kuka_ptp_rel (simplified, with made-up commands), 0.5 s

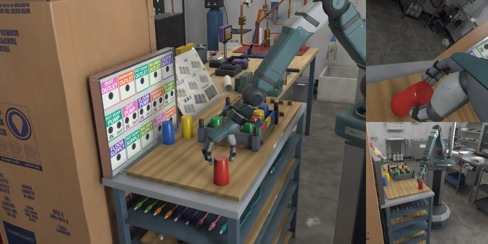R joints 35 29 117 -3 0, 511 -300 107, 0 0 -100, 82 -58 0, 52, tips 15 13 125, 24 80 125, 7 80 125. Torso joints 704. Base. Camera 1341 450 689, -62 -69 -37, -73 68 -5

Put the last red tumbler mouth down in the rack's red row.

GRIP(37.7)
SET_thumb({thumb_x 0.2, thumb_y 2.3, thumb_z 0.1})
SET_index({index_x 0.0, index_y -7.1, index_z 0.1})
SET_middle({middle_x 0.0, middle_y -5.5, middle_z 0.0})
